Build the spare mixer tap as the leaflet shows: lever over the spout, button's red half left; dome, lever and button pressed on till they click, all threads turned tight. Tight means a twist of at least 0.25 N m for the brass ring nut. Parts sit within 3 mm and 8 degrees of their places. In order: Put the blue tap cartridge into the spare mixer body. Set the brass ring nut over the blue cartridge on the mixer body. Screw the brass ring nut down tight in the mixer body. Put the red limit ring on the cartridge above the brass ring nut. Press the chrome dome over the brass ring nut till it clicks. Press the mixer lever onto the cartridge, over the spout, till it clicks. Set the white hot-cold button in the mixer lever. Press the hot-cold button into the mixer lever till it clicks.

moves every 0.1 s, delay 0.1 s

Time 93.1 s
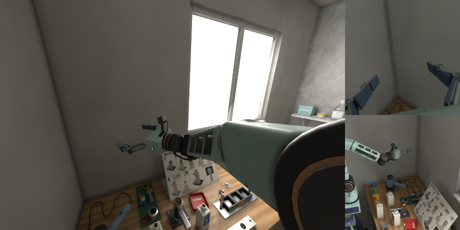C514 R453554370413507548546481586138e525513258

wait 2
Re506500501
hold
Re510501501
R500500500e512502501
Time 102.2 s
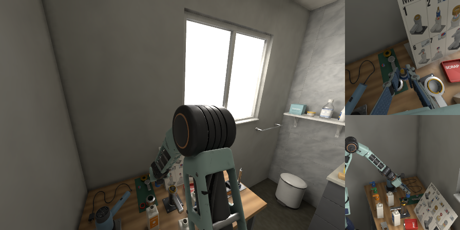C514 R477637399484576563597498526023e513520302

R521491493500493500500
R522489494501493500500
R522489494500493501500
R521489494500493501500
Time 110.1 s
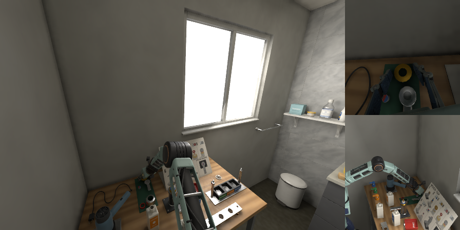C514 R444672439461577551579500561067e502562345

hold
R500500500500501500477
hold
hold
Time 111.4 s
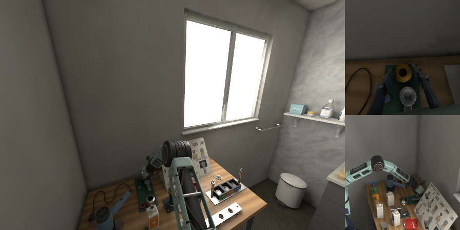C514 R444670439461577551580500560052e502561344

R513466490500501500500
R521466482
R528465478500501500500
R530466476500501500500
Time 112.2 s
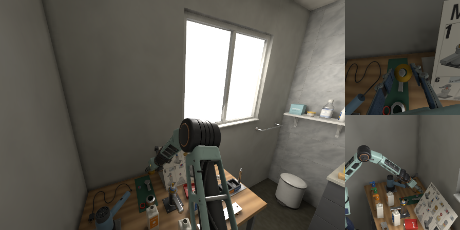C514 R462642424463576553581499558052e516534325

R535478472
R535482472500501500500
R535488471
R535492471500501500500
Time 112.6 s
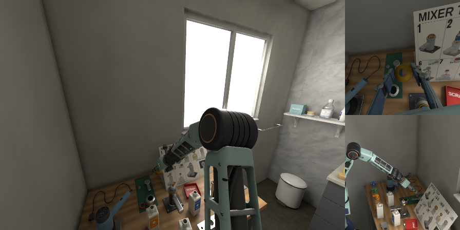C514 R479631410465576554583499556052e527524311

R537495470
R537497470500501501500
R534501472
R529504477500501500500
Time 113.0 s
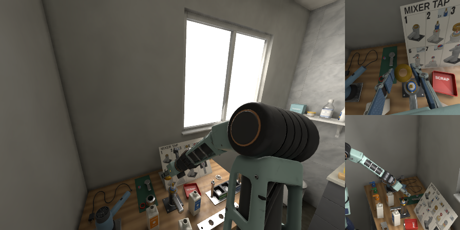C514 R493630398466576555584498555052e538520297

R517508486
R506509495
R500507500
hold
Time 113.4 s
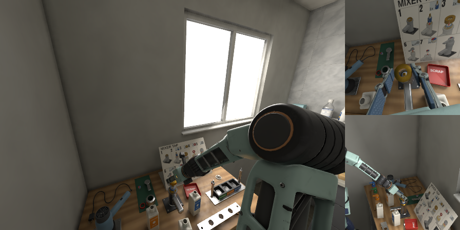C514 R501634391466577555584498554052e545520293

hold
hold
hold
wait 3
R500505501
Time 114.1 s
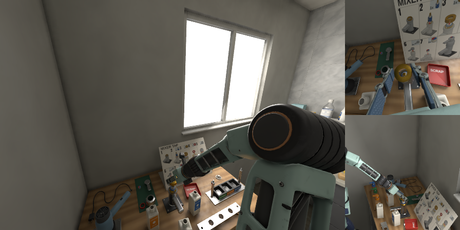C514 R500634391466577555584498554052e545520293

R500511500
R500517500
R501521500500500501500
R500520500
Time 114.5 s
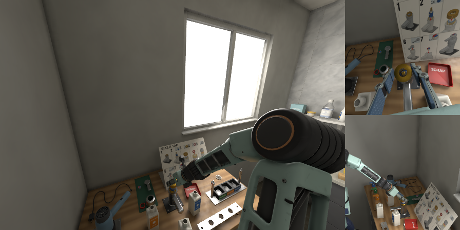C514 R500639391466577555584498554052e550523297

R501517500
R500513499
R500510499
hold
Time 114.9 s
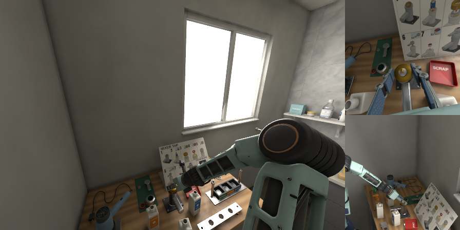C514 R500646391466576555584499554052e559530303

hold
hold
R501501500500500500515
R502500500
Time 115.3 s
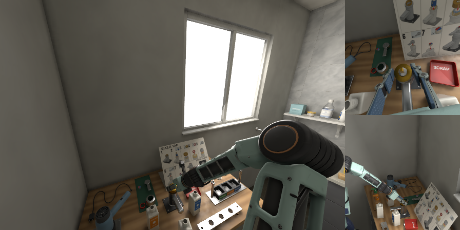C514 R500647391466576555584499554052e560531304

hold
hold
hold
hold
R499502500498500499500
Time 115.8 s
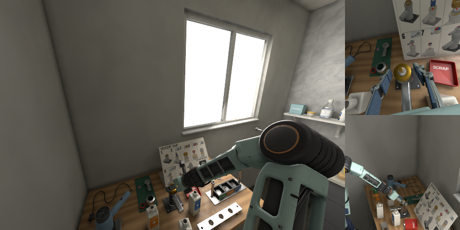C514 R501647391466576555584499554068e560531303

R499502500495500497500
R498503500493500495500
R499501501492500494500e440480503
R499499501492500494500
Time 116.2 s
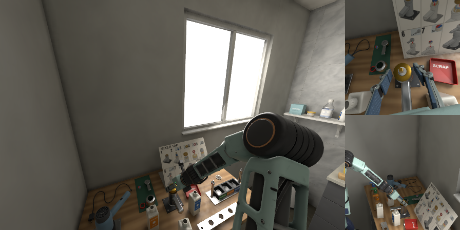C514 R500648391468581550584499554068e548526305

R500498501492500494500
R500499501491500493500
R501500501489500492500
R500500501488500491500
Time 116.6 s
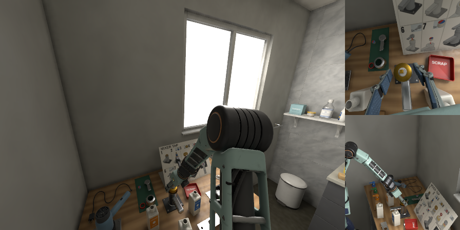C514 R500647392474587541584499554068e527522306

R501501500486501490500
R501501500485501489500
R501502499484500488500
R501502499485500489500
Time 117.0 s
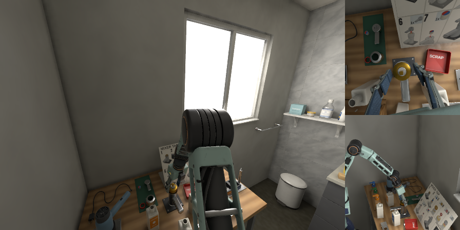C514 R500646393487597521584500554068e514524311

R501501499488500491500
R500501499492500494500
R500501499496500497500
hold
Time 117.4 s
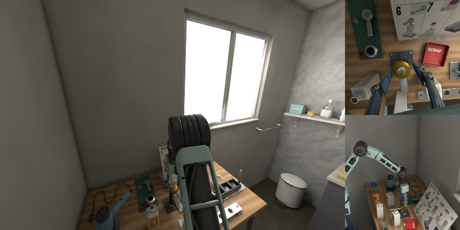C514 R500647392500600503584498554068e507529318

hold
hold
R498499501500493501500
R497499503500483501500
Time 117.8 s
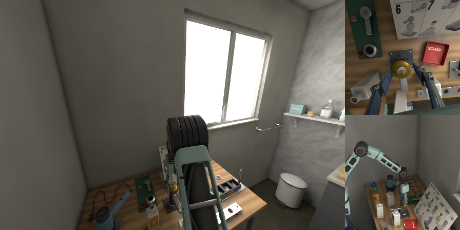C514 R500647392501600502583499555068e506530319

R499499502500468501500
R500500501500456501500
R500500500500451500500
R500500500500449500500
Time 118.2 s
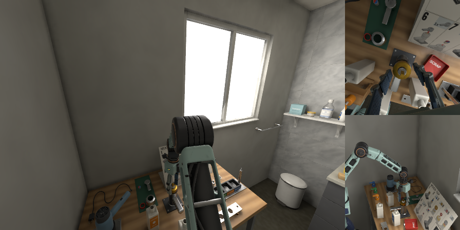C514 R500647393499600502545499589068e510530320

R499500500500448500500
R500500500501448501500
R500500499501449501500
R500500499500449500500
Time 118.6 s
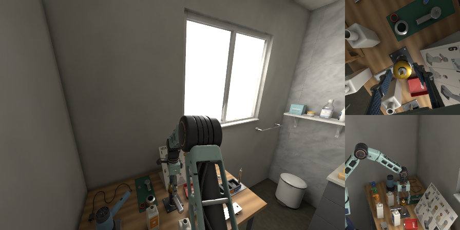C514 R499647393499600502470498595068e515530320

R500500500500449500500
R500500501500450500500
R501500500500449500500
R500500500500449500500e517503503
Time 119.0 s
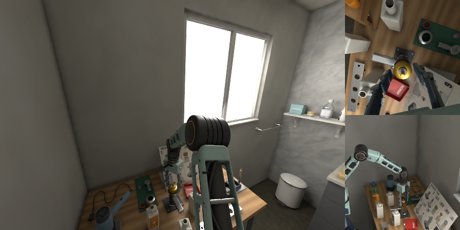C514 R499647393500600502413499549068e520531321

R500500500501449501500
R501500500501449501500
R500500500500449500500
R499500500500449500500
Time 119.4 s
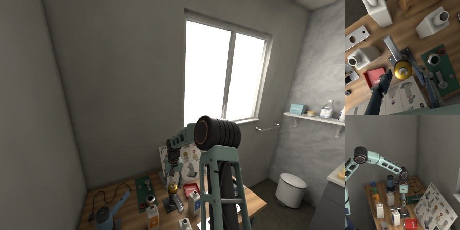C514 R500647393499600502403500474068e526532322

R500500500501449500500
R501500499501449500500
R500500500500449500500
R500500501500450500500e518508505
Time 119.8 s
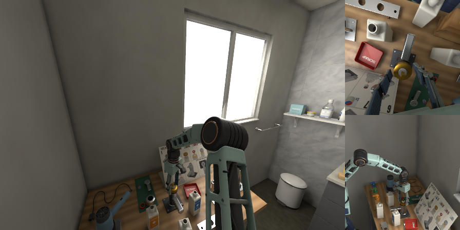C514 R500647393500600502441502419068e532533323

R500500500501449500500
R501500499501448500500
R499500500500449500500
R500500501500453500476
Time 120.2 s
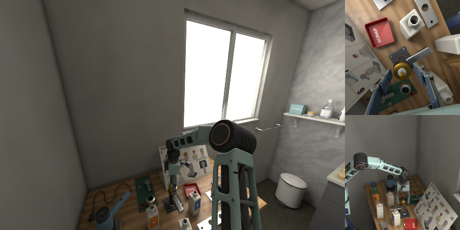C514 R500647393500600502522502403068e539537325

R500500500500471501500
R500500499500489501500
R500500500
hold
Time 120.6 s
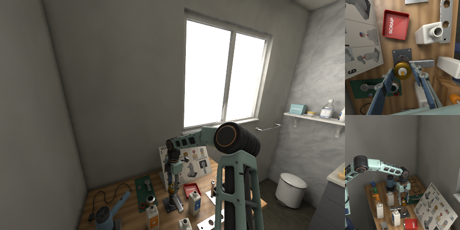C514 R499647393499600502555502417053e543539326

hold
R500500499500504500500
R500501499500523500500
R500502499499544499500e487494497
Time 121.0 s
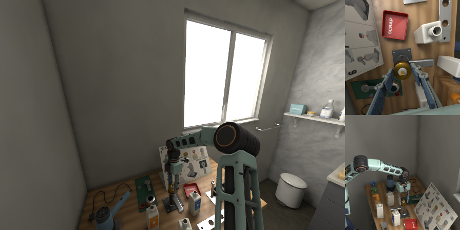C514 R499647393499600502550502414052e543539326

R500502499499555499500
R500502500499555500500
R500502500498555500500
R500502500498556500500
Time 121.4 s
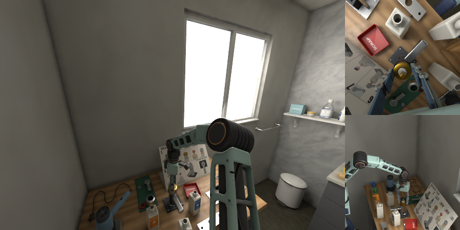C514 R500646393499600503474503403052e537535324

R500502501498556500500
R500502501498556500500e486497500
R500502501498556500500
R501502502499556501500
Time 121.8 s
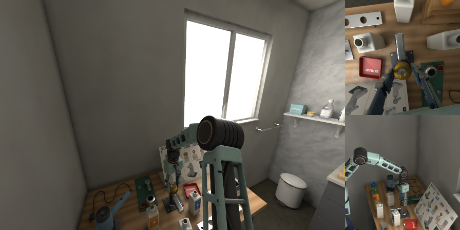C514 R499647393500600502411501454052e529532323

R501502502499557501500
R501502502499555501500
R502502502500556500500e488498498
R502502502500556500500
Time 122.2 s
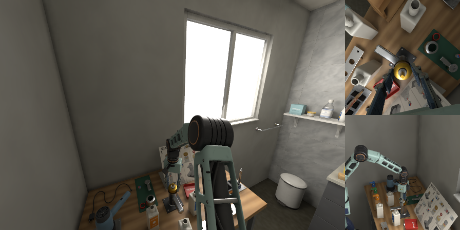C514 R499647393500600501406499535052e522531322

R502502502500556500500
R502502501500555499500
R503502501500556499500
R503502501500556499500
